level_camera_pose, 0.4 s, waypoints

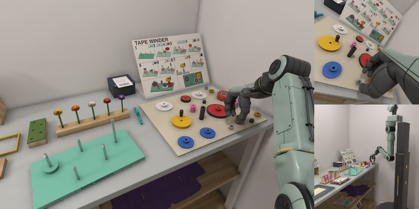R 296 408 553, 0 100 0, -18 0 98, 30, tips 20 32 148, 30 81 150, 8 81 150, -13 48 80. Base. Camera 483, 0 54 84, 100 0 0
R574602388500600500482500598030t500500500i500500500m500500500r500500500 B500500500

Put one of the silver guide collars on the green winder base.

R574603388500600500483500599030r500500501
